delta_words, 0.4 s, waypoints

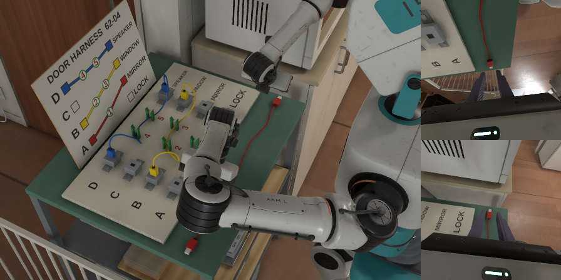R 194 1035 1125, 29 77 57, 89 0 -45, 32. L -38 1058 669, -23 85 -47, 89 0 -45, 32. Base. Camera 1144, 0 75 66, 100 0 0

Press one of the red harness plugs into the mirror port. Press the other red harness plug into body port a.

R right 12 down 88 away 23 tipaway 4 tipright 2 L left 6 down 64 near 15 tipnear 11 tipleft 6 B500500500
